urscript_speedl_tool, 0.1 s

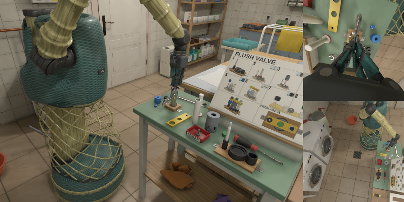R 150 429 997, 0 100 0, -66 0 75, 8. Camera 587, 2 48 88, 100 -3 0

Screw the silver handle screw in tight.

speedl(in_tool([0.003, 0.003, 0.000, 0.00, 0.00, -0.03]), a=5)
rq_move(159)
